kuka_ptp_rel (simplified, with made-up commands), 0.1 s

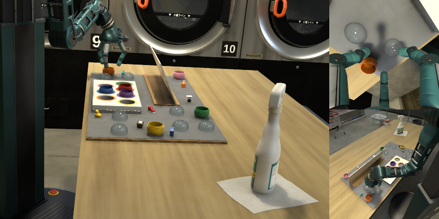R joints -97 3 114 -30 -89 -136, 91 348 84, 0 -1 -100, -69 -73 0, 67, tips 0 -41 152, 36 21 153, -36 21 152. Torso joints 716. Base. Camera 1205 -1396 560, -41 86 -31, 89 45 8

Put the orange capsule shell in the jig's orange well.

PTP_REL {A1 -0.47, A2 2.15, A3 -2.89, A4 1.69, A5 1.79, A6 -2.25}
GRIP(66.8)
